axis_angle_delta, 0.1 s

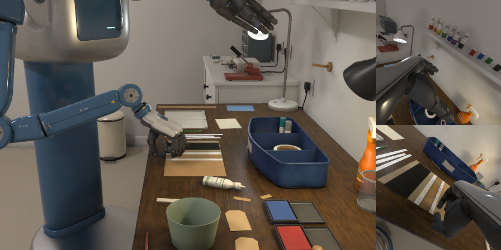R 401 102 14, 1 1 -100, 72 70 2, 5, tips 25 47 154, 26 85 156, 9 62 105, -14 57 94, -30 55 85. L 598 369 489, 79 17 -59, 26 -96 6, 136, tips 21 15 175, 30 -148 177, 6 -149 178, -18 -150 173, -40 -147 146. Camera 1355 -804 595, -65 69 -33, 73 69 0

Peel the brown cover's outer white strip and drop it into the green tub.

right position: 0.3 0.0 -1.3; rotation: 0.71 -0.65 -0.27 0.4; thumb: 0.0 0.0 0.0; index: 0.0 0.1 0.0; middle: 0.0 0.0 0.0; ring: 0.0 0.0 0.0; little: 0.0 0.0 0.0
left position: 0.0 0.0 0.0; rotation: 0.68 -0.72 0.14 0.1
